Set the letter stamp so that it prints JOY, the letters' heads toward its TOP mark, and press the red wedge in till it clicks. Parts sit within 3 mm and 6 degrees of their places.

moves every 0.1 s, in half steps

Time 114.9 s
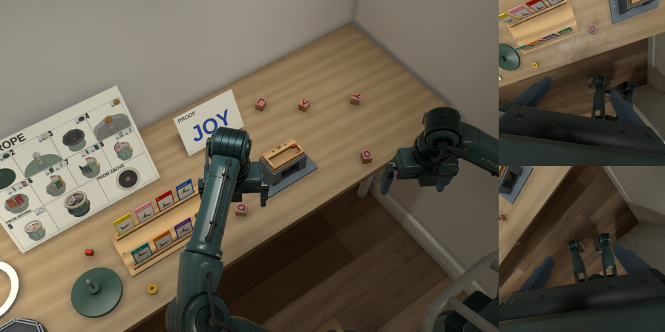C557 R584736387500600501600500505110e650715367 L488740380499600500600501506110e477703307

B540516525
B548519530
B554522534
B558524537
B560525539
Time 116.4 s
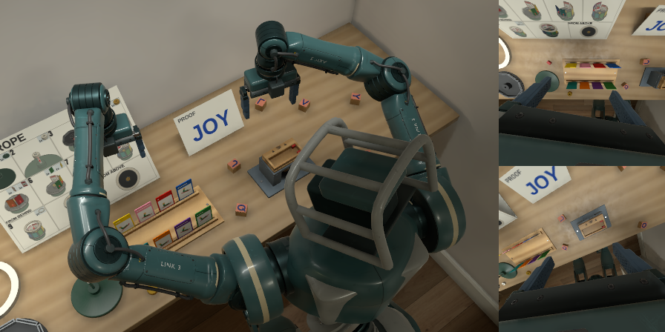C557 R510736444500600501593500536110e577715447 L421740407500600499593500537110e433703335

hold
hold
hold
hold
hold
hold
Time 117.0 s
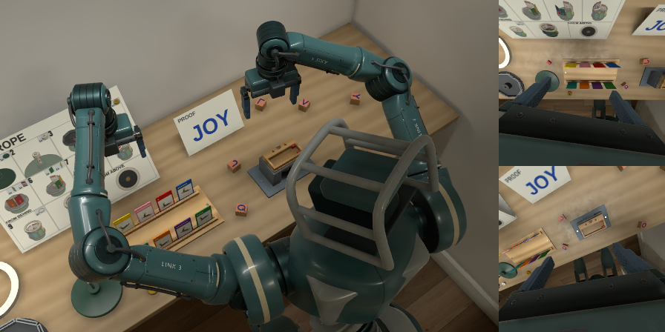C557 R510736444500600501593500536110e578715447 L422740407500600500593500537110e433703335

hold
L497500497
L492498492502498500500
L485496484502496502500
L478494479502496502500e502500480
L473494473502496502500e503500476
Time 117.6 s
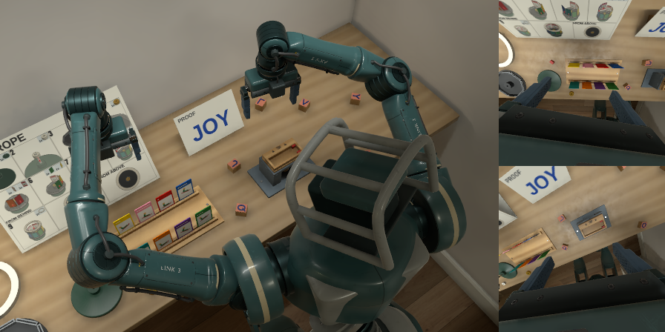C557 R510736444500600501593500536110e578715447 L418739404499600501592501539110e433703332

L471492467503494503500e502502472
L466494460503494503500e500508465
L463496455504492501500e500510463
L460498450504492501500e501512461
L459500448504492501500e499516459
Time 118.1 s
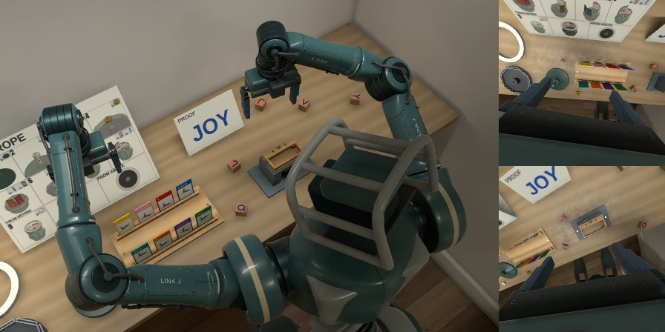C557 R510736444500600501593500536110e578715447 L409738392497600504589501545110e433706322

L459506444504492501500e499520459
L460510440504494499500e500524457
L461516438505494497500e498530456
L462522440503494497500e497534458
L466528443503496497500e496538462
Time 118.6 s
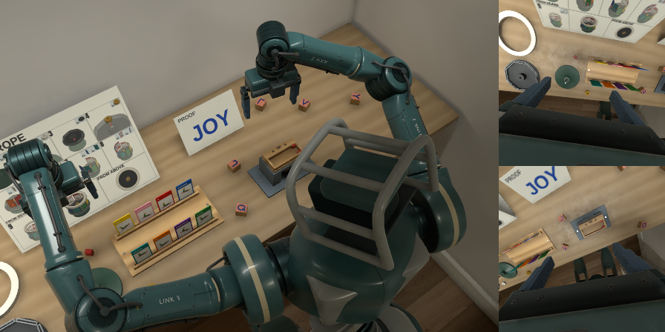C557 R510736444499600501593500536110e578715447 L398741376499600509587497550110e432714310

L469534446503498495500e496542464
L474538453503500495500
L476544460504502493500
L479548467504504493500e493550478
L483550474502506492500e491548486
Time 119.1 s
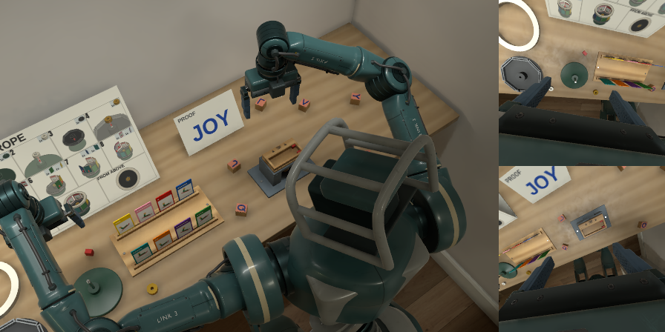C557 R510736444500600501593500536110e578715447 L391752364505599513587489549110e431727302

L489552485502510492500e487550495
L491550494501512494500e485550501
L495548503501514494500e487550505
L498546510501516496500e485546511
L498540518500518498500e483538519
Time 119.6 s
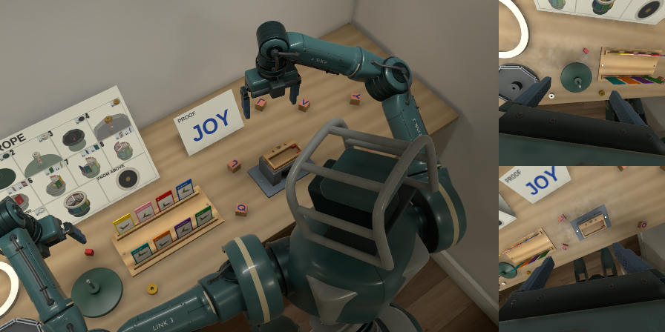C557 R510736444500600501593500536110e578715447 L389766364512598514591483538110e427740302

L501534525500520498500e483534523
L502530527498520500500e484530525
L503522531498520502500e484522527
L503516531498520502500e483516529
L503510533499520504500e488510528
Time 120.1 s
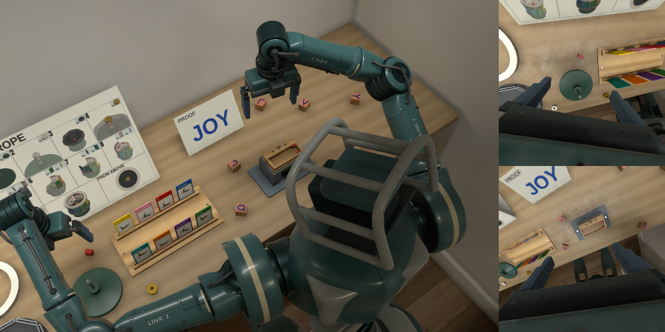C557 R510736444500600501593500536110e578715447 L390773371515598510597483520110e423747309

L503506531499518506500e490506526
L503500531496518507500
L502496529496518507500
L500492527496516507500e491498529
L499490524498514508500e494498525
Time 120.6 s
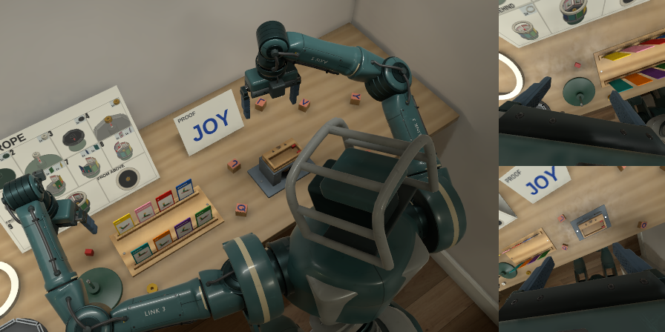C557 R510736444500600501593500536110e578715447 L390772380510599505599490504110e420748317

L499488520498514508500e495498523
Re500500498 L500490516496512507500e496486516
L500488516496510507500
L499484514496510509500
L497486512496508507500
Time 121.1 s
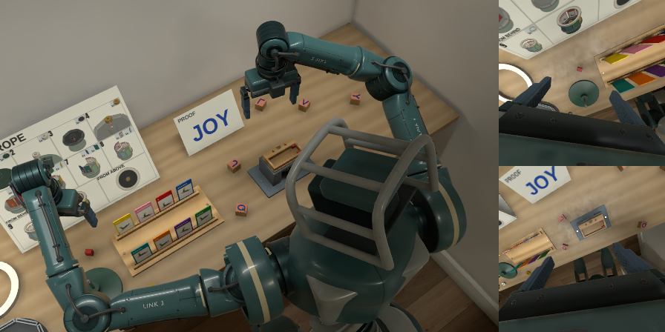C557 R510736444500600501593500536110e578715447 L390769384503600501600497493110e419746322

L498492508499506504500
L499494504499504504500
L500496502
L500498502
hold
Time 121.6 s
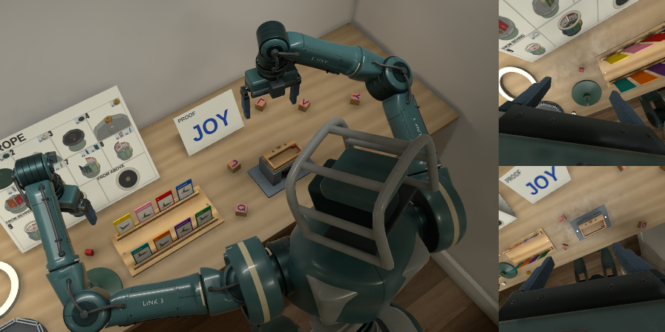C557 R510736444500600501593500536110e578715447 L390768385500600500599500490110e419745324

hold
R510508510500508500460e518496504 L500516500500500500460
R525520524500522500460e539488507 L500538500500500500460
R545534545500544500460e569478505 L500570500500500500460
R560546561500566500460e584468499 L500596500500500500460
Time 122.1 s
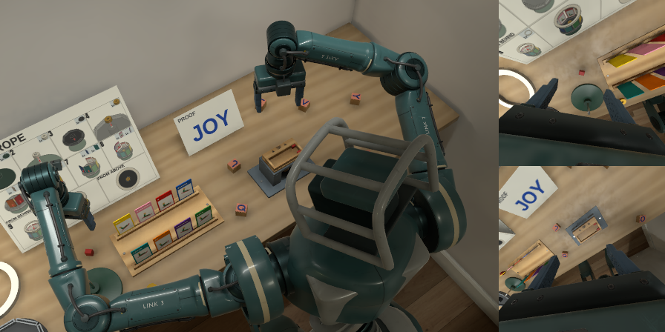C557 R518742451500600501599500512084e586712448 L390779385500600500599500490081e419747321

R567550564500582500463e582478500 L500608500500500500460
R566548562500588500500e570498506 L500602500500500500465
R562548559500590500500e560508507 L500578500
R557546556500590498500e550510505 L500548502
R554542553500588498500 L500522500
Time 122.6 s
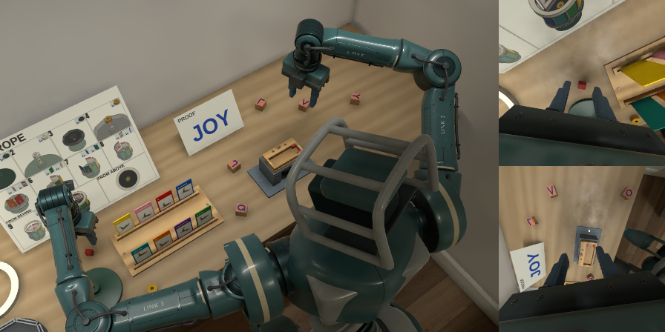C557 R534755467500600500576500435052e605711449 L390800386500600499599500489042e420749317

R552540551500590500500
R551538548500590500500
R549538548502590498500
R548538550502590498500e529506498 L500500500
R549538548500590500500e529512500
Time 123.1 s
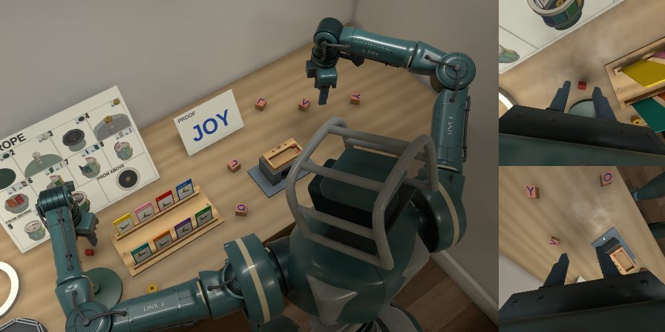C557 R548766481501600500502500400052e615714449 L390800385500600500599500489042e420749317

R549536548500590500500e528518502
R551540548500590498500
R549538548502590498500
R550540550502590500500
R552542551502588500500
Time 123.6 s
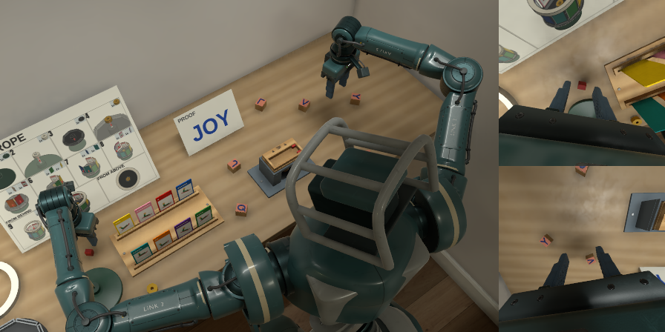C557 R562776494500600500425500433052e621719450 L390800385500600500599500489042e420749317

R554546553500588498500
R557550556500590498500e510516502
R559556556500590500500e507520506
R559562558502582500500e506532510
R559568558502574498500e505548513
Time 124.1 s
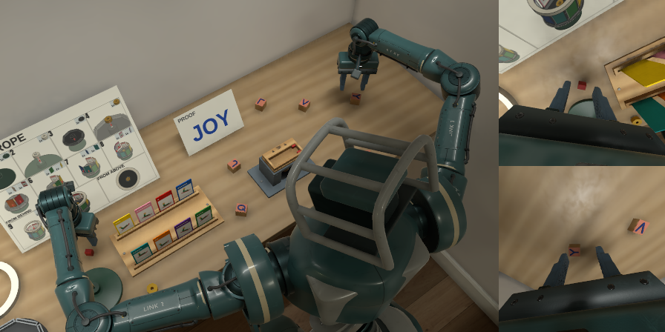C557 R577792510500600500400500509052e624726452 L390800385500600500599500489042e420749317

R546552543502552498500
R529534527500530500500
R513514513500512500500
R503506505
hold
hold
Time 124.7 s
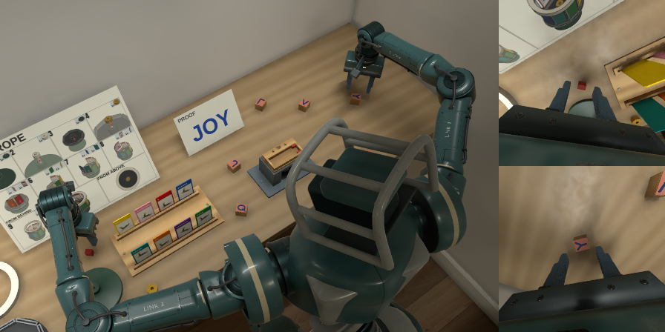C557 R583798515500600500404500529052e624732453 L390800385500600500599500489042e420749317

hold
R497516493502496500500
R494532488500494500500
R496538491
R497532497500498500489
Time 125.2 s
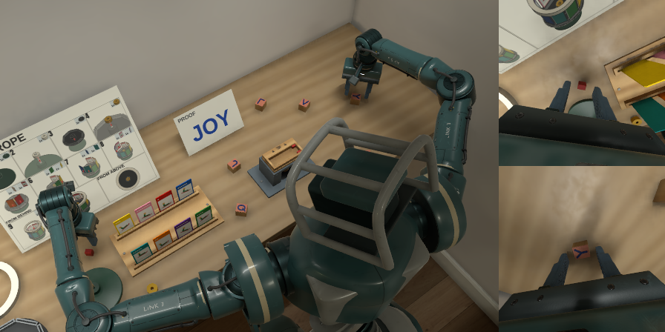C557 R582804514500600500403500526051e624734454 L390800385500600500599500489042e420749317

R500522498
R500514498
hold
R500502500
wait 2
R500500500500500500460
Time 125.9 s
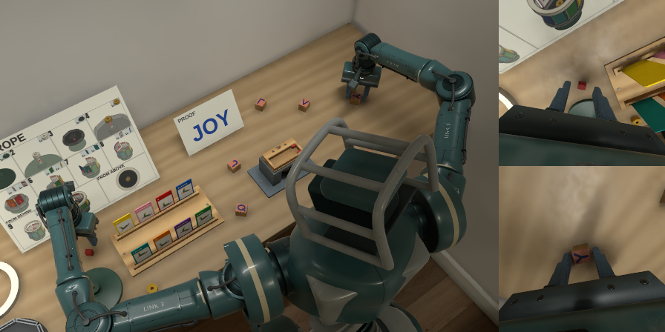C557 R582807513500600500403500526041e625735454 L390800385500600500599500489042e420749317

hold
hold
hold
hold
hold
R498492498
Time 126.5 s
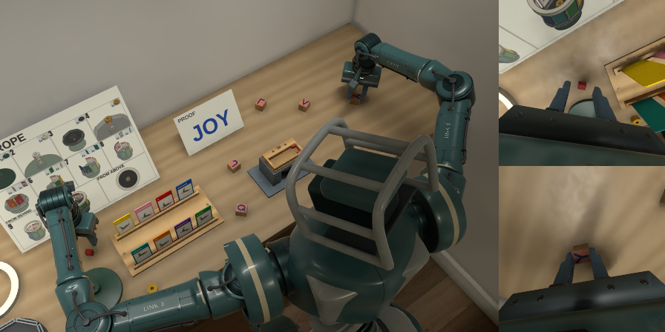C557 R582807513500600500403500526029e625735454 L390800385500600500599500489042e420749317

R495476495
R487446487500492500500
R476414478500480500500
R465398463500460500500
R450396448500440500500
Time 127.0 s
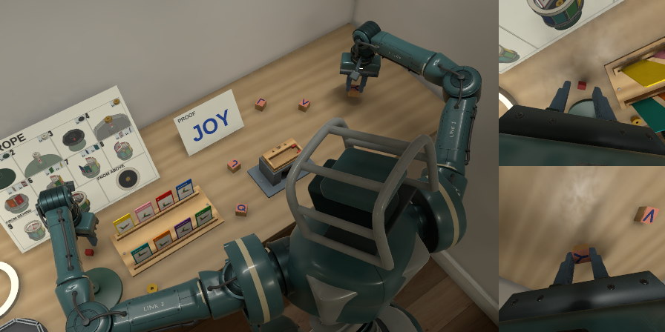C557 R577790508500600501400500509029e626728451 L390800385500600500599500489042e420749317

R437412434498424500500
R427434424498414500500e486464491
R424462419498412500500e480472496
R422482417498410502500e477484501
R422494419498410502500e472492506
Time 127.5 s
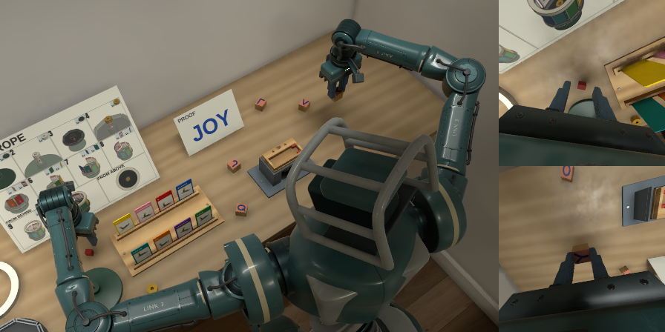C557 R558775488501600500423501436029e622720450 L390800385500600500599500489042e420749317

R424500421498412502500e468496507
R424500421500412502500e459496507
R421500416500410502500e451496507
R417500414498410502500
R414500411498410500500
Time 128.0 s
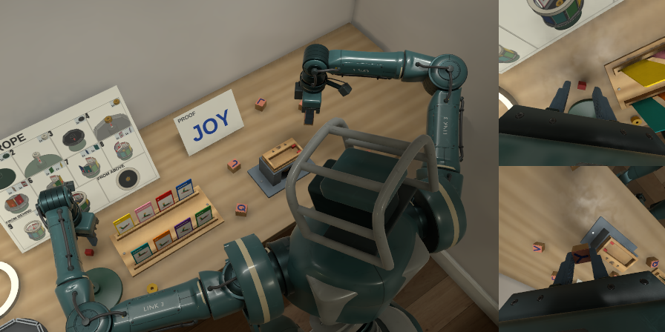C557 R536775465500600500497500400029e610718452 L390800385500600500599500489042e420749317

R416502411500418500500
R419506412500430502500
R432512427498446502500
R450520450498464502500e449504497
R470524471500482502500
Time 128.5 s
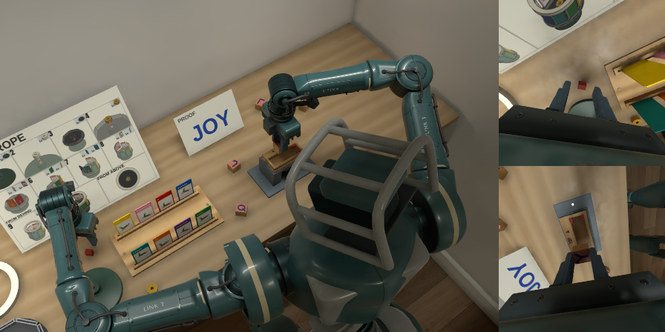C557 R517777445500600500554500416029e591719452 L390800385500600500599500489042e420749317

R489522487500494500500
R498516498
hold
hold
R500500500
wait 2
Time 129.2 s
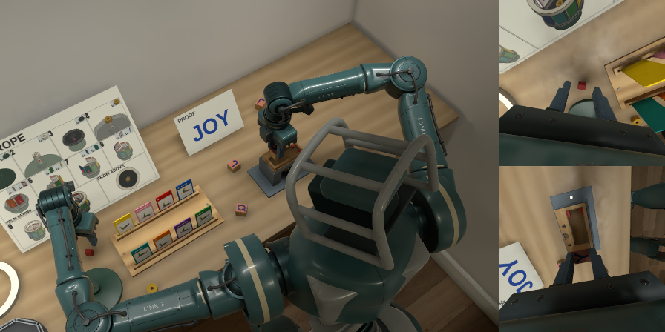C557 R515781443500600500556500417029e589720452 L390800385500600500599500489042e420749317

R500512498500500502500
R503522495
R503524497
R500520498
R498516500
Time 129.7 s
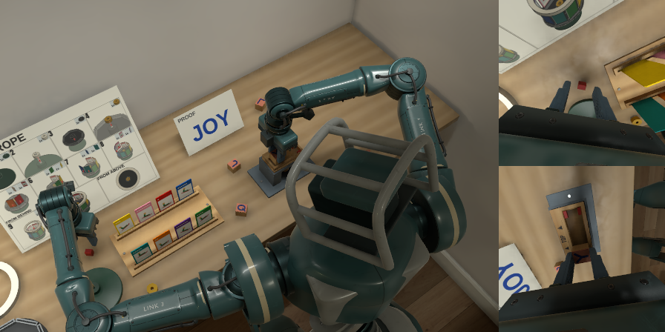C557 R516785442500600500556500417029e590722453 L390800385500600500599500489042e420749317

R496514499
R497514497
R497512497
hold
hold
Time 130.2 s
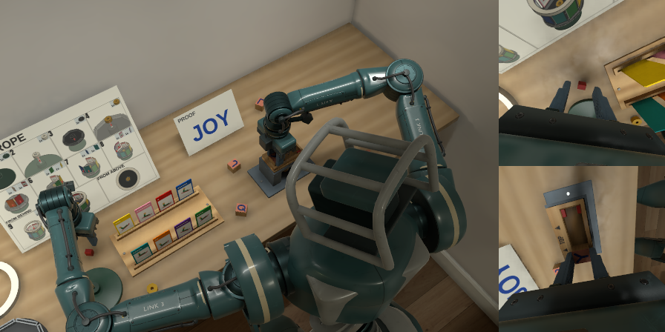C557 R515788442500600500556500417029e589724453 L390800385500600500599500489042e420749317

hold
R498502500500500502514
R498502500500500502509
R500502500
hold
R500492500500500500514
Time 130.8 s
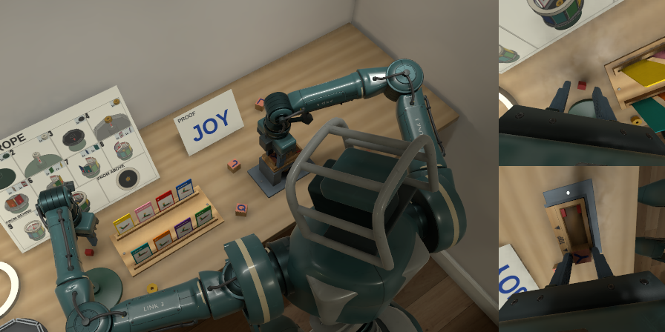C557 R515789442499600500556500417038e589724453 L390800385500600500599500489042e420749317

R500476500
R514460503500502500500
R539448509500506500500
R572456516500512498500
R601478523500516498500e603486497
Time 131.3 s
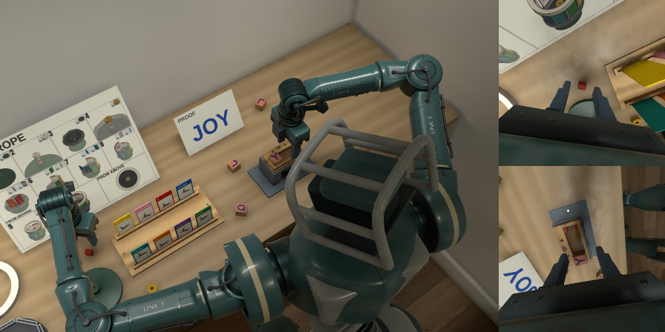C557 R526778444499600500551501414052e598720453 L390800385500600500599500489042e420749317

R617498527500518500500
R625502528500522500500
R625506528498524498500
R623512528498524498500
R621528527500524498500e614532460
